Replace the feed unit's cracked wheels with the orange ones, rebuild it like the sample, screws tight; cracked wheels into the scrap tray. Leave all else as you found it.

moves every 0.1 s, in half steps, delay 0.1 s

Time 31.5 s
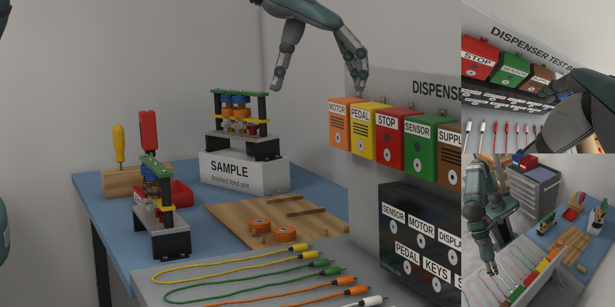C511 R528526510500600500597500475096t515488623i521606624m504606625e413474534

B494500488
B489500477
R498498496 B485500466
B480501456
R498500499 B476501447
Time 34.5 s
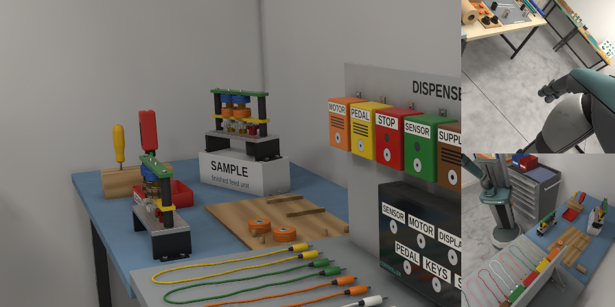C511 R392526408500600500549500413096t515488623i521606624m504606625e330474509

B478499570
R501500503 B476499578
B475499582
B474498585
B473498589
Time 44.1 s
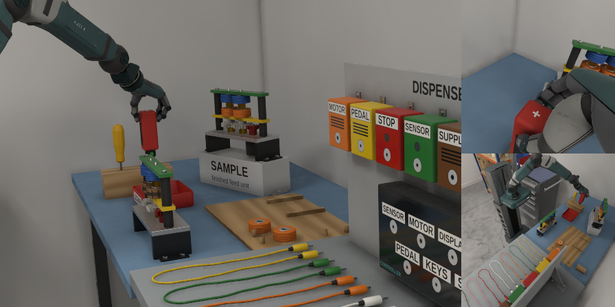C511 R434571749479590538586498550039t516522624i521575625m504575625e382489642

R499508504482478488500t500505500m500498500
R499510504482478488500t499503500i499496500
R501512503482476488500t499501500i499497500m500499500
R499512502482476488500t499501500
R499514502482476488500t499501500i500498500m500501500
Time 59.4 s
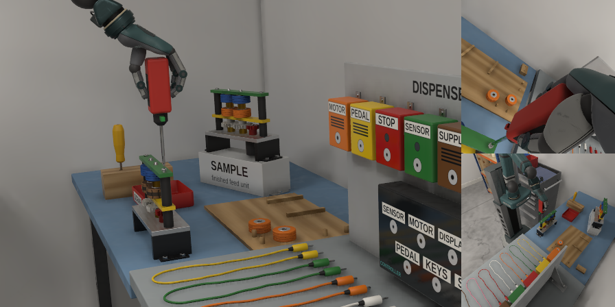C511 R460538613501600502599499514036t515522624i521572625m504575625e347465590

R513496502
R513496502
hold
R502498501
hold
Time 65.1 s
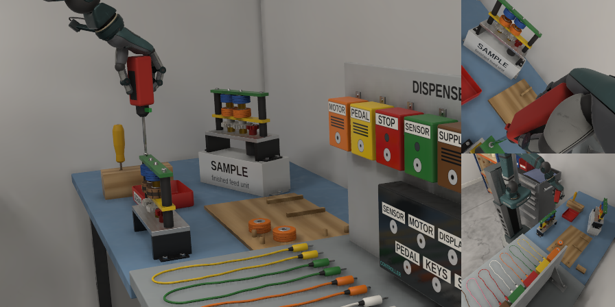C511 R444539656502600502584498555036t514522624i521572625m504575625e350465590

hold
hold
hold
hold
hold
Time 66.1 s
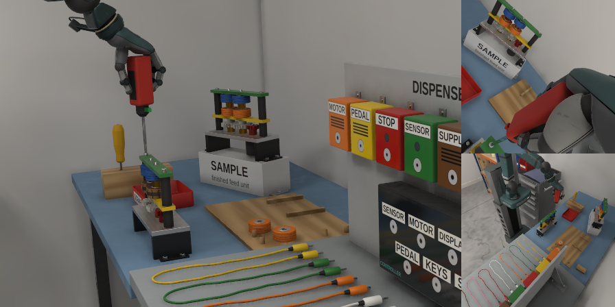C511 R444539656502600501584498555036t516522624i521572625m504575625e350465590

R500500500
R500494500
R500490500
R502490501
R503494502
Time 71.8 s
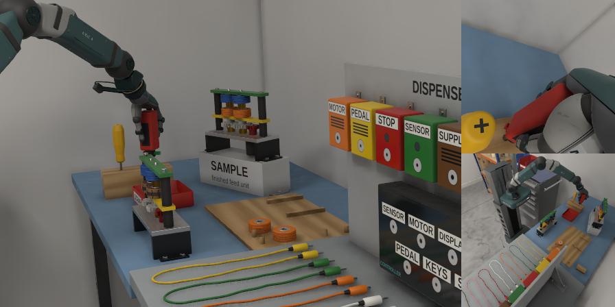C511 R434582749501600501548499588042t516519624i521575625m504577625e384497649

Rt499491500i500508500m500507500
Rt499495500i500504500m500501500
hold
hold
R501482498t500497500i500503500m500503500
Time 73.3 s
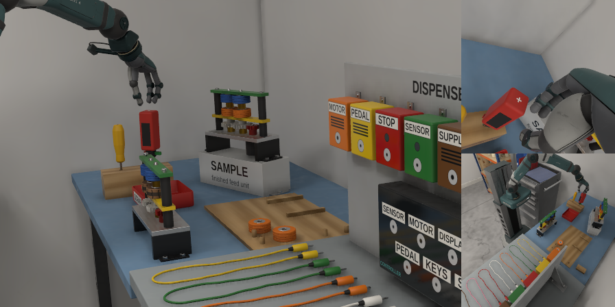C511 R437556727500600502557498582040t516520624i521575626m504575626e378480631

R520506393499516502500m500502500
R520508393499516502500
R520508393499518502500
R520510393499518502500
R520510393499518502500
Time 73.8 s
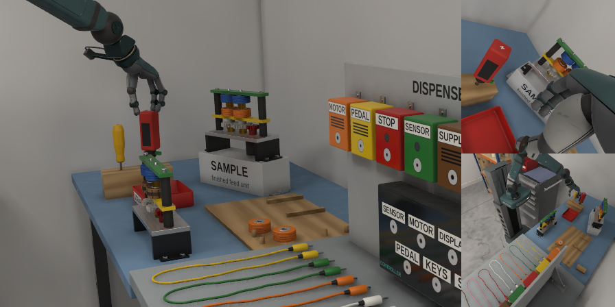C511 R441559699499600503569498573044t515518625i521576626m504577626e372471615

R523508392499520502500
R523508392499522502500
R521508391499522502500
R521508391499522502500
R521508391499524502500
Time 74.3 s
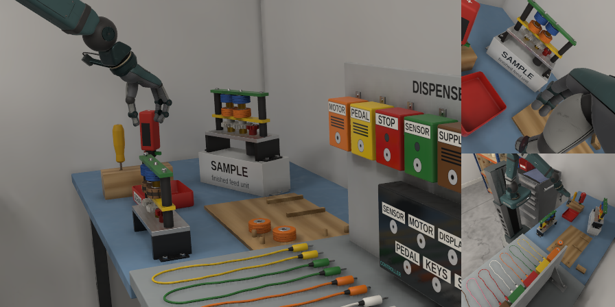C511 R445561671498600504582499557044t515518625i521576626m504577626e365467602

R522508389499526502500
R522508389500526500500
R523510392500526500500
R520514400499524502500
R518518413499522502500
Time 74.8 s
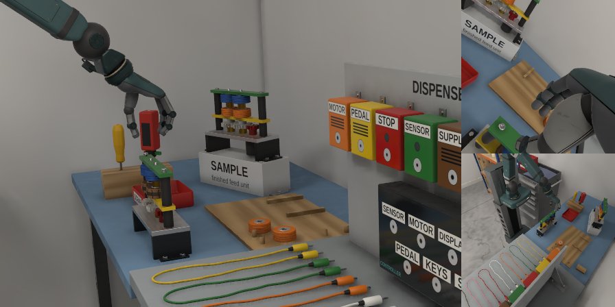C511 R449564644498600506593500537044t515518625i521576626m504577626e358465594

R514526444500514500500
R509530472500506500500
R505522489
hold
hold
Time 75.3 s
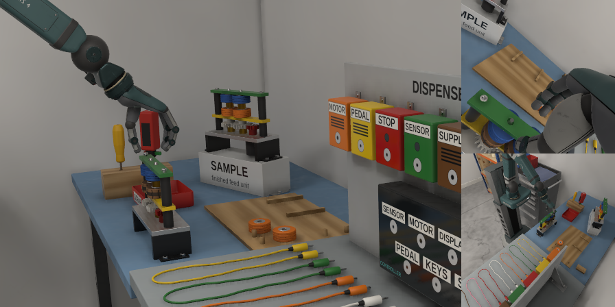C511 R450569639498600506595500532044t515518625i521576626m504577626e360466594

R501498498500500500500
hold
hold
R501510498
R503522499
R503530499
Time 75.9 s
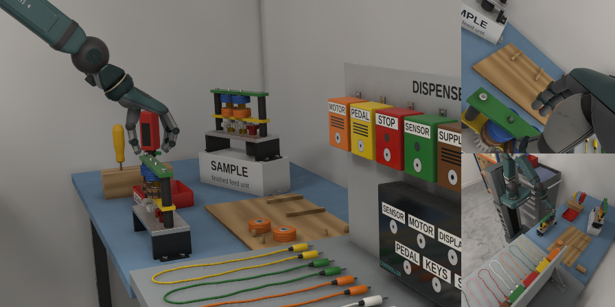C511 R451571638498600506595500532044t515518625i521576626m504577626e361466595

R503534499t500502500i500499500m500499500
R501530498t500507499i500495499m500497499
R500522500t500504500i500496500m500496500
R500512500t500508499i500494499m500497499
Rt500499500i500499500m500498500
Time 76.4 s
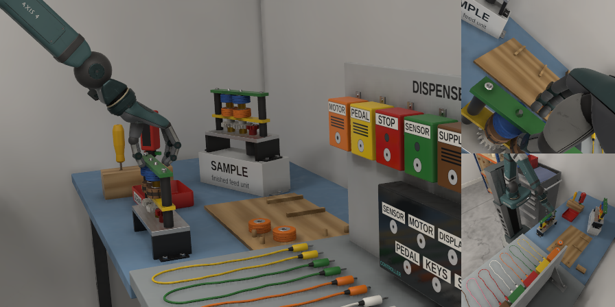C511 R451578638498600506595500532034t516523624i521572625m504573625e366467597

Ri500501500
Rt499502500i500497500m500496500
Rm500496500
Rt500504500i500496500m500496500
Rt500503500i500496500m500496500
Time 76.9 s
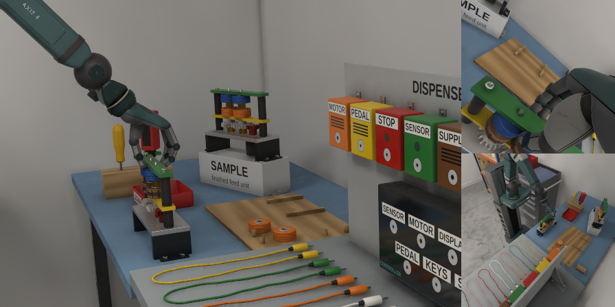C511 R451578638498600506595500532028t515526624i521568625m504569625e366467597

Rt500503500i500496500m500501500
Rt500498500i500496500m500501500
Rt501506499i500496499m500498499
Rt501515496i500492497m500494498
Rt501513497i500494498m500495499
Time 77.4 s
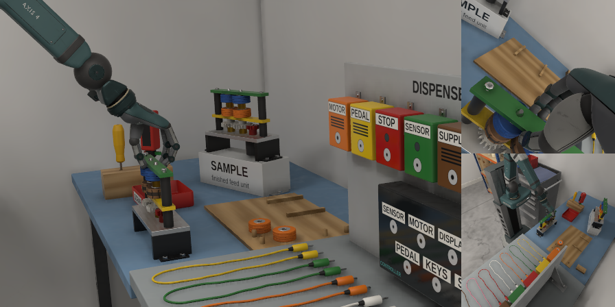C511 R451578638498600506595500532025t515527624i521566625m504568625e366467597

Rt501513497i500493498
Rt501514497i500492498m500495499
hold
Rt501514496i500491497
hold
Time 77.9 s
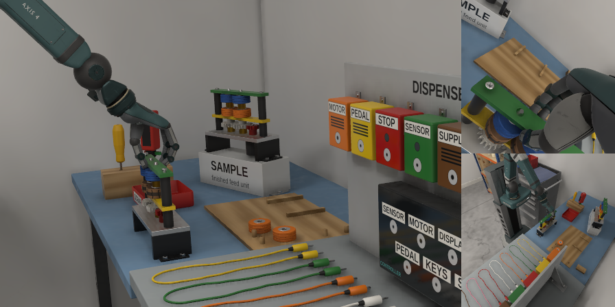C511 R451578638498600506595500532024t515528624i521566625m505568625e366467597

hold
hold
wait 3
R500496500
R500492500
R500488500t502515496m500494498
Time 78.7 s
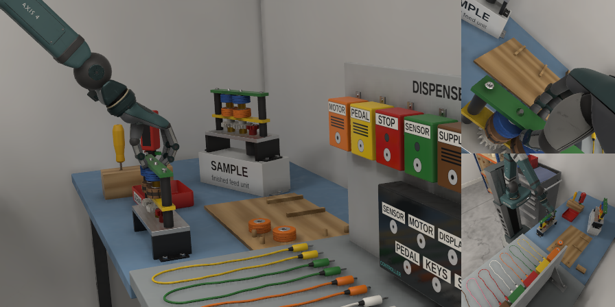C511 R451578638498600506595500532024t515528624i521566625m505568625e365466597

R500486500t502517495i499489497m500493498
Rt502519494i499488497m500493497
R501496498t502516495i499489497m500495498
Rt501513497i500491498m500497499
R500496500
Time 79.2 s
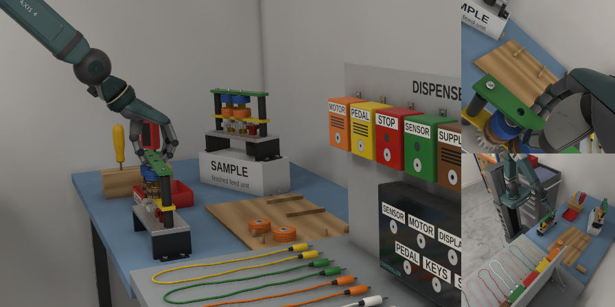C511 R451576638498600506595500532023t515528624i521566625m505566625e364466596

hold
R500498500t501513496
R500496500
R500494500
hold
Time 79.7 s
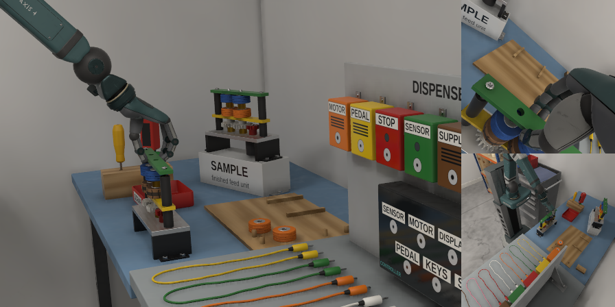C511 R451574638498600506595500532023t515528624i521566625m504567625e363466596

R499498497
hold
hold
R500486500
R503470502t501511497i500492498
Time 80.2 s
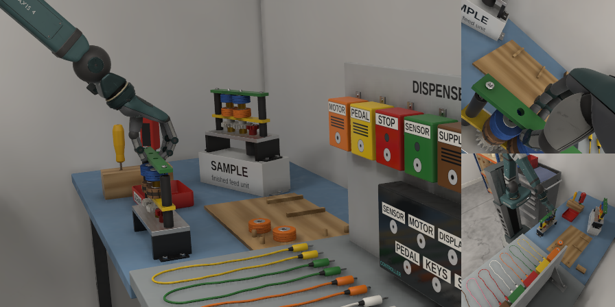C511 R451573638498600505595500532023t515528624i521566625m504567625e363466595

R513464506
R528468516
R554484532500498500500t501513496i499491497
R576502545t501514496i499490497m500496498
R586520551500498500500t501515496m500495498
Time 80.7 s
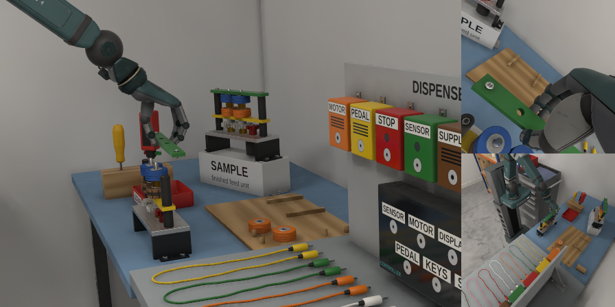C511 R462568644498600506594500533023t515528624i521566625m504567625e369467598

R588532552500498500500
R584540550
R583546549501498498500
R582550546
R582550546501498498500
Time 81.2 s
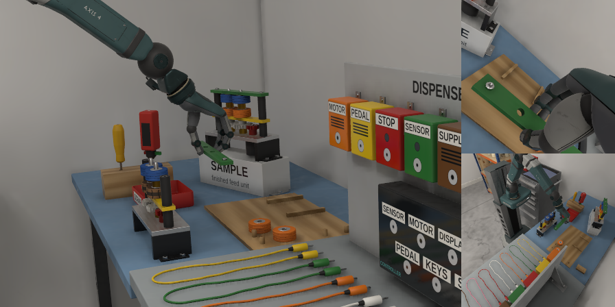C511 R487580659497600505594501535023t515528624i521566625m504567625e393478610

R581550548
R581550548501498498500
R582552546
R582550546
R579548547
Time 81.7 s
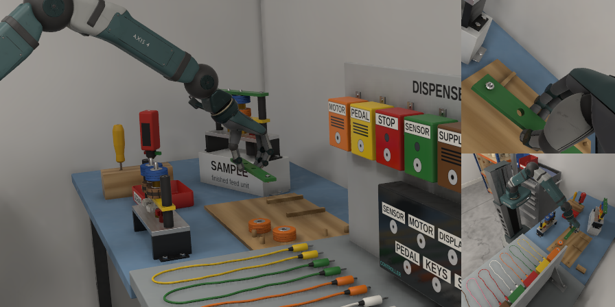C511 R507592670497600505593501536023t515528624i521566625m504567625e412498620

R574544543501498498500
R557534534
R537522520
R518510510
hold
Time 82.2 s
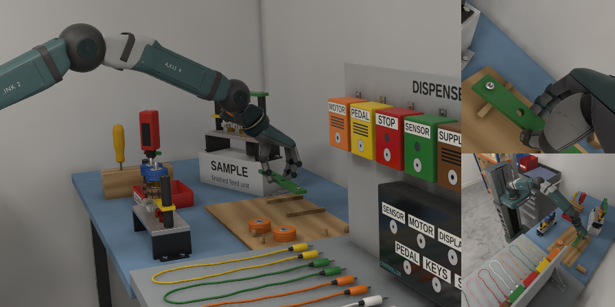C511 R520600677497600505593501536023t515528624i521566625m504567625e422516625

hold
R500498500501500498500
hold
hold
R500514500
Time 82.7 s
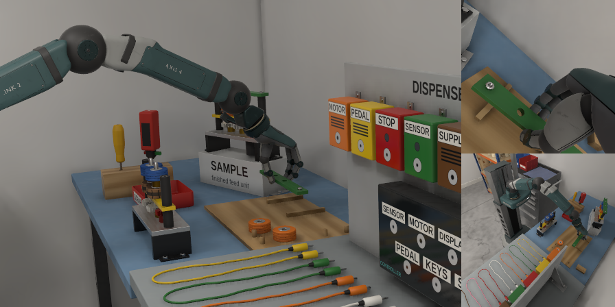C511 R520600677498600506593500536023t515528624i521566625m504567625e422515625

R500530500
R500544500
R501548498
R499542497
R498534499
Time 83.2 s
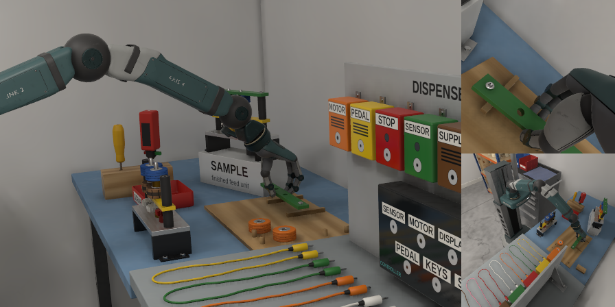C511 R520611677498600506593500536023t515528624i521566625m504567625e424521626

R500524500
R500518500t501511497i500493498m500497499
R500510500t500504499i500498499m500499499
Rt500499500i500501500m500501500
Rt500497500i500503500m500503500
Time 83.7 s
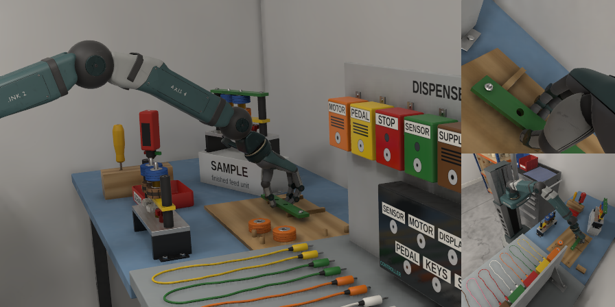C511 R520615677498600506593500536025t515527624i521567625m504567625e424523626

Rt500495500i500505500m500505500
Rt500493500i500507500m500507500
Ri500505500m500504500
hold
hold
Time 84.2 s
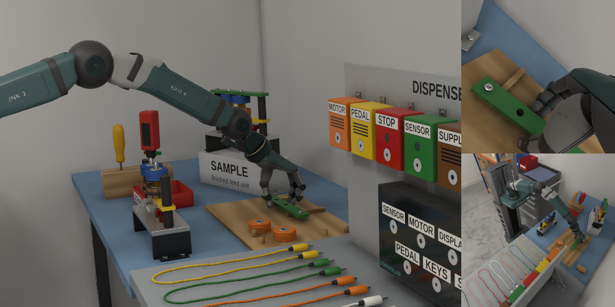C511 R520615677498600506593500536040t515519624i521574625m504574625e424523626

hold
hold
R500482500t500490500i500510500m500510500
R497460498
R477440487
R455432477498498499500m500503500
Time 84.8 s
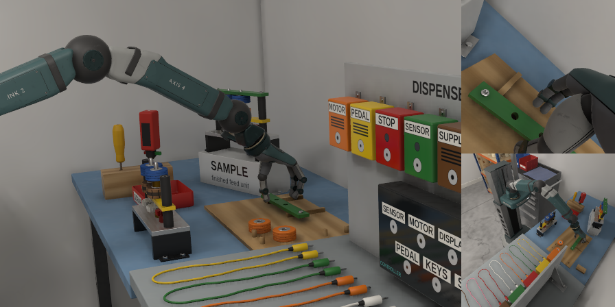C511 R517606676498600506593500536059t515510624i521584625m504584625e422517625

R435430468498496499500
R419434462497496501500
R413438460
R414440459497498501500
R414440459497496501500
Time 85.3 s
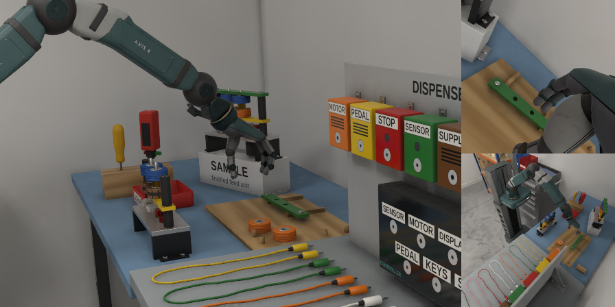C511 R495589666500600504592499539060t515509624i521584625m504584625e406490617

R413438458
R412438459496496502500
R414440459
R414442459497496501500
R410446458497496501500
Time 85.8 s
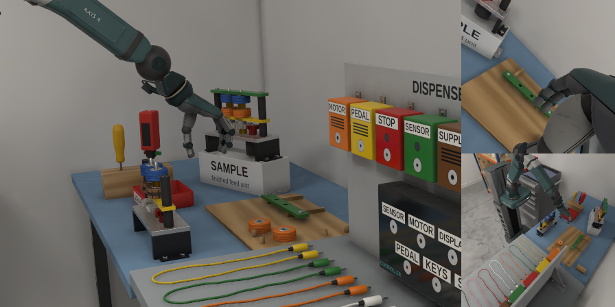C511 R475574656500600502591499542060t515509624i521584625m504584625e384473607

R405458455497496501500
R403474454496496502500
R413492458
R429510466499498502500
R457538481499498502500
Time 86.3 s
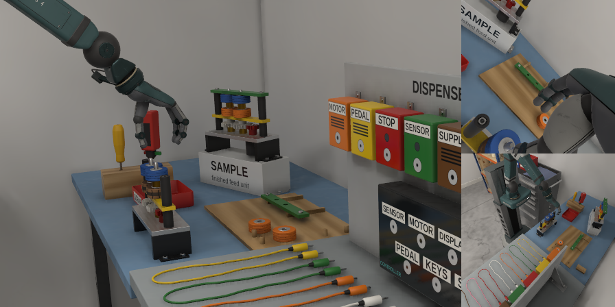C511 R451569645501600501590499544060t515509624i521584625m504584625e362466596

R486562493t501503500i500499500
R498562499t501507500i500496500m500499500
R500544500t500502500i500499500m500500501
R498522499i500499500m500498500
Rm500498500
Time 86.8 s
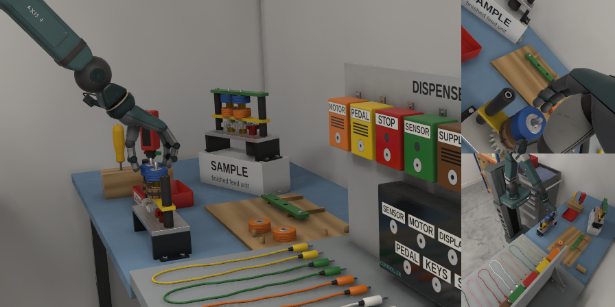C511 R449581644500600500589500545055t515513624i521582625m504583625e368467599

hold
R500500500t500506500i500494500m500494500
Rt500512500i500488500m500488500
Rt500512500i500488500m500488500
Rt500499500i500499500m500499500
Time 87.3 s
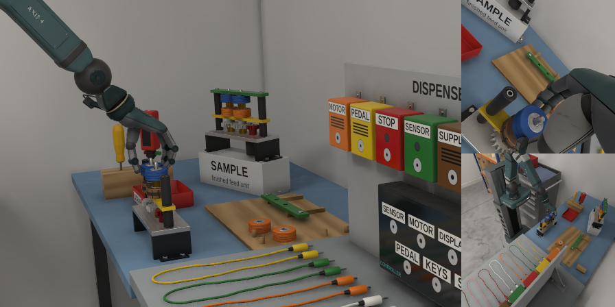C511 R449581644500600500589500545045t515516624i521576626m504575626e368467599

Rt501506499i500498499
Rt501512498i500495499m500499499
Rt501516498i499491499m500497499
Rt501514498
Rt501516497i499488498m500493498
hold
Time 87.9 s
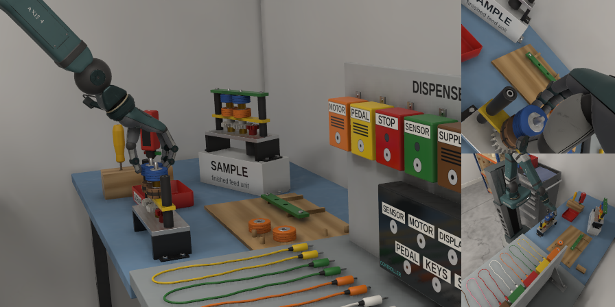C511 R449581644500600500589500545042t515519624i521576625m504576625e368467599

hold
R500484500
R500464500
R503440499
R511428502
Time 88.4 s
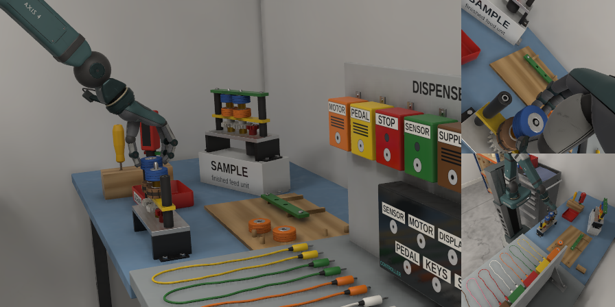C511 R449572644500600500589500545042t515518624i521575625m504575625e364466597

R534446511500500500500
R559476520500502500500
R579506530
R588524534500502500500
R588544531500502500500
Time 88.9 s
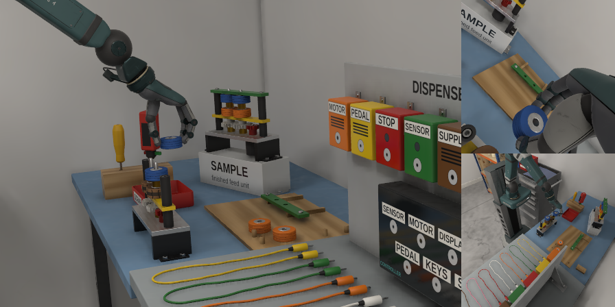C511 R465569650500600500590501544042t515518624i521575625m504575625e374469602

R582560529
R574574526501502498500
R568582524
R564584524
R562584523501502498500
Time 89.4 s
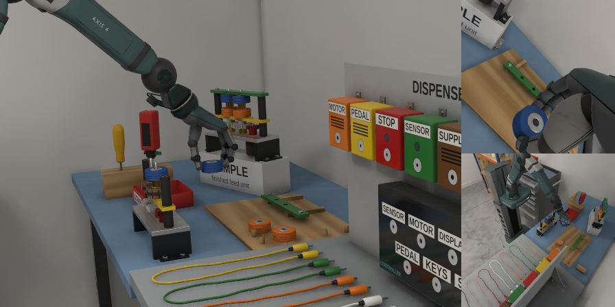C511 R485589657499600500591501542042t515518624i521575625m504575625e397482612

R563584521
R559584520t500516497m501495499
R541580514
R522574507
R508554503
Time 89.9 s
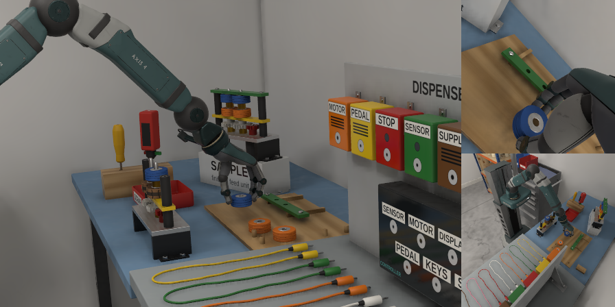C511 R497610661499600500591501541042t515518624i521575625m504575625e413498619

R503534499t500512498i500492499m500496499
R500516500t500504500i500497500m500499500
Rt500499500i500501500m500501500
Rt500497500i500503500m500503500
Rt500495500i500505500m500505500
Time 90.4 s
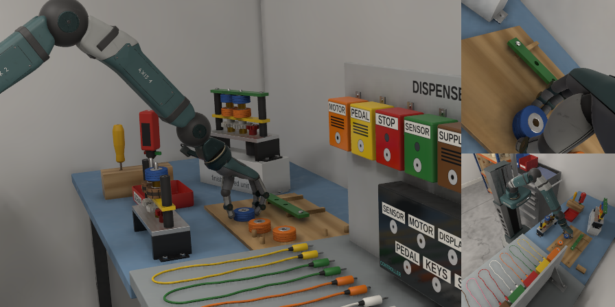C511 R498615661500600500591500541046t515516624i521577626m504577625e415501620

Rt501495500i500505500m500505500
Rt501497500i500503500m500503500
hold
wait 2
R501482498
R497462498t500506500i500495500m500495500
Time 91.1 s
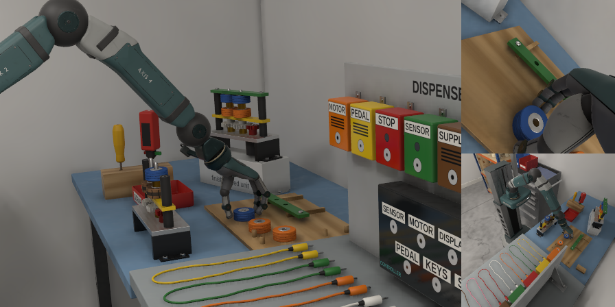C511 R498615661500600500591500541054t515512624i521582626m504581625e415500619

R483436493
R469416489i500495500m500495500
R454408483t500504500i500495500m500495500
R440412478t500504500i500495500m500495500
R435414478499498502500t500499500i500499500m500499500
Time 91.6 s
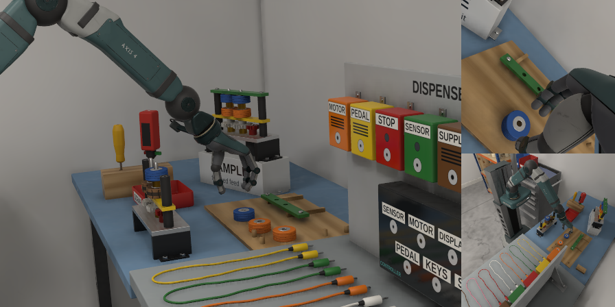C511 R488593658500600500591499542039t516519624i521574626m504573625e401485613

R434414477t500504499i500497499m500498499
R435412475t500502500i500499500m500499500
R432416476500498500500t500504500i500496500m500498500
R421432473t500508499i500494499m500497499
R410450468499498502500t499500500i500501500m499500500
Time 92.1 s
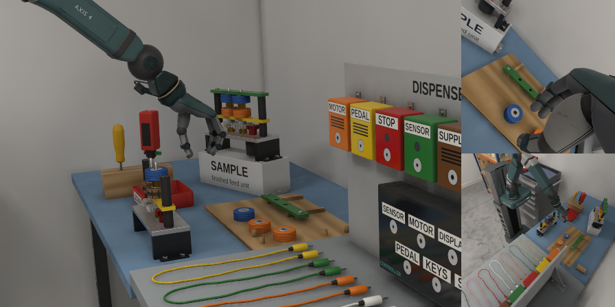C511 R472572652501600501590499543033t516523624i521570625m504572625e378470603

R404470466499496502500i500503500m500501500
R409488467t500496501
R432518476
R459546486t500499500
R483568496
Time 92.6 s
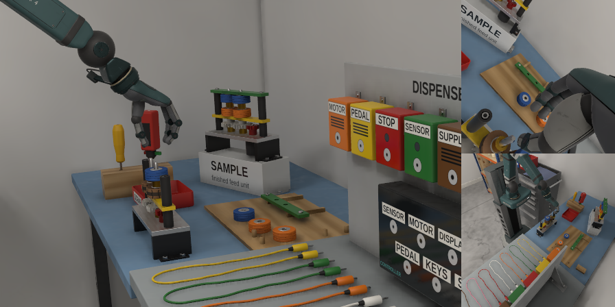C511 R449571644501600501589499545035t515522625i521572625m504572625e362466596

R496576499499500502500t500502500
R500564500t500506499i500498500m500499500
R500544500t500502500i500497500m500497500
R500522500t500504499m500499500
Rt500499500i500501500m500501500
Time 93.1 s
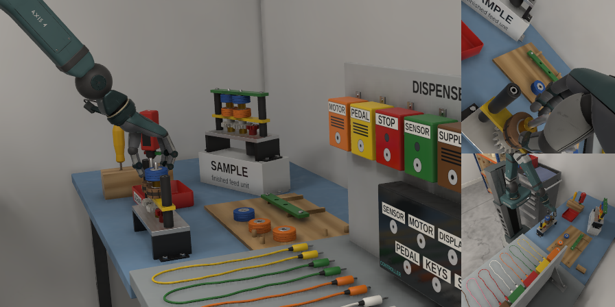C511 R449586644500600500589500545029t515525624i521570625m504570625e372468601

Rt500504500i500498500m500499500
Rt500502500i500496500m500496500
Rt500503500
Rt500503500i500496500m500496500
Ri500496500m500496500
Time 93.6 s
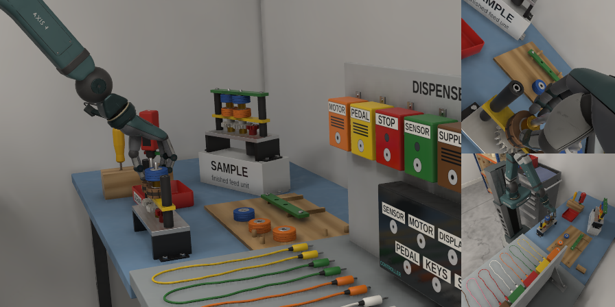C511 R449586644500600500589500545022t515529624i521566625m504567625e372468601

Rt500503500i500496500m500496500
Rt500498500i500496500m500496500
R500500500i500496500m500496500
Ri500501500m500496500
Rm500495500
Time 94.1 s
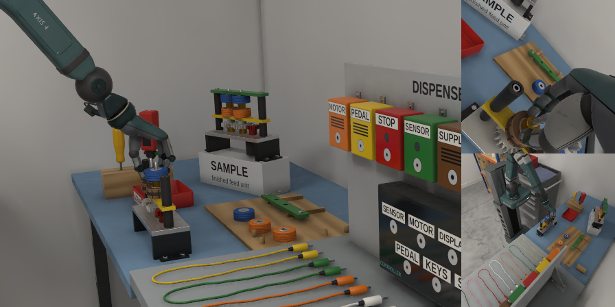C511 R449586644500600500589500545018t515528624i521561625m504561625e372468601

Rt500502500i500498500m500500499
Rt500506499i500494499m500499499
Rt500508499i499493499
Rt500505499i499496499
Rt501506498i499495498m500498499
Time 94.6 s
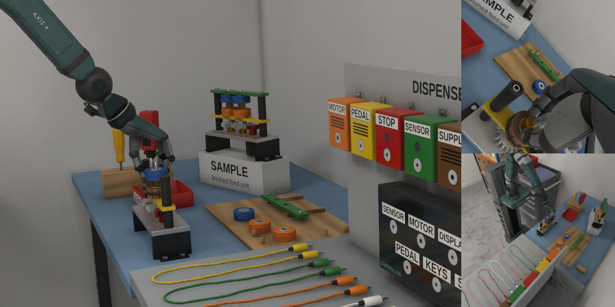C511 R449586644500600500589500545016t515530624i521560626m504560625e372468601

Rt501507498i500494498m500497499
hold
Rm500498499
R500496500
R500482500
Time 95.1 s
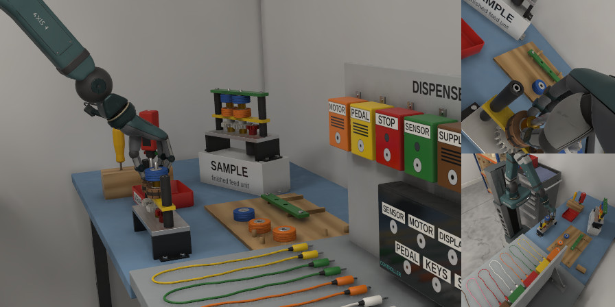C511 R449585644500600500589500545015t515530624i521560625m504560625e371468601

R500462500
R500432500
R503414502
R517426514500498500500
R537456530t501509498i499493498m500498499
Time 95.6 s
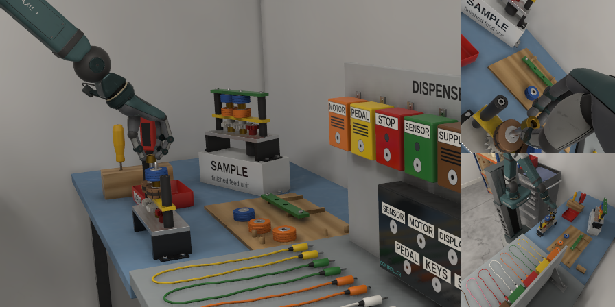C511 R450570645500600500589500545015t515530624i521560625m504560625e362466596

R564492548499496502500t501510497m500497499
R578518560500496500500t501511497i499492497
R579542561500496500500t501512497i500491497m501496499
R574560558
R568574553501498498500
